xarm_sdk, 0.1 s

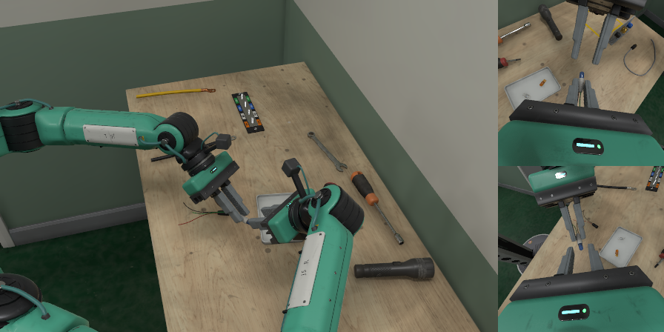R 519 -428 167, 15 75 -64, 98 -20 0, 28. L 525 -375 143, -8 -74 -67, -99 11 0, 12. Camera -75 -743 944, 63 36 -69, 49 -87 -1
right.set_servo_cartesian([518.8, -428.2, 166.8, 179.8, -50.1, 78.8])
right.set_gripper_position(215)
left.set_servo_cartesian([524.6, -374.7, 143.2, 179.9, -47.8, -96.1])
left.set_gripper_position(90)

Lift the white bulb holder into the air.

right.set_servo_cartesian([519.1, -426.3, 167.2, 179.8, -50.2, 79.6])
left.set_servo_cartesian([525.2, -373.8, 146.4, 179.7, -48.0, -99.8])
left.set_gripper_position(0)
